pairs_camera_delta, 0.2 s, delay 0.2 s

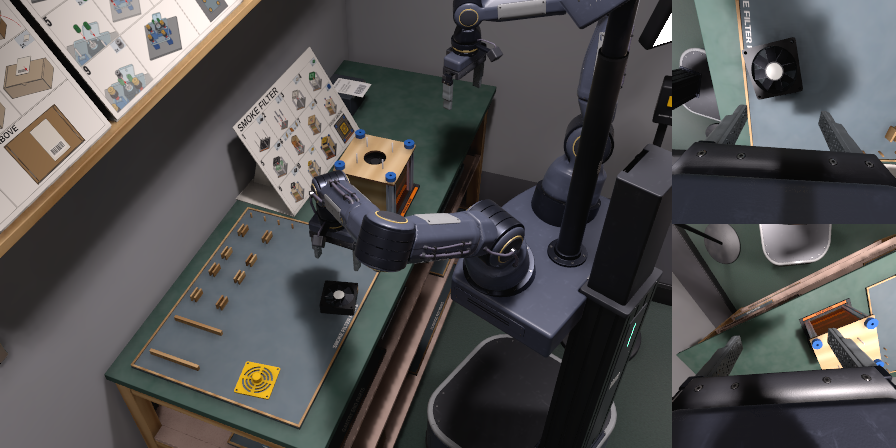R 313 -323 1758, 7 71 70, -69 54 -49, 110. L 4 82 1684, 6 71 70, -89 -27 36, 92. Base. Camera 1345, -7 -71 -70

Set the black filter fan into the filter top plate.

R: position x=+0 y=+0 z=+0 rotation rx=+0.0 ry=+0.0 rz=+0.0 | L: position x=+1 y=+49 z=-8 rotation rx=-1.0 ry=-11.1 rz=-11.0 grip=+6 | base forward=+0 left=+0 turn_left=+0.0
